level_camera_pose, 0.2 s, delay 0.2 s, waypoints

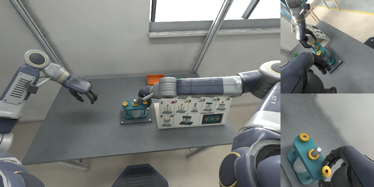R 28 494 348, 1 100 -2, -53 2 85, 34, tips 15 22 124, 24 72 126, 6 71 126, -10 41 66, -21 40 59. L -263 430 316, 0 100 0, -100 0 8, 40, tips 15 -20 124, 23 -74 126, 6 -74 125, -10 -40 66, -21 -39 60. Base. Head -5 50. Camera 646, 0 77 64, 100 0 0
R507623337501600498447502585034t500500500i500500500m500500500r500500500l500500500 L434608329500600500400500508040t500500500i500500500m500500500r500500500l500500500 B500500500 E500500

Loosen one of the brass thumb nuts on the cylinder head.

R507623337500600499486501599035r500500499l500499501
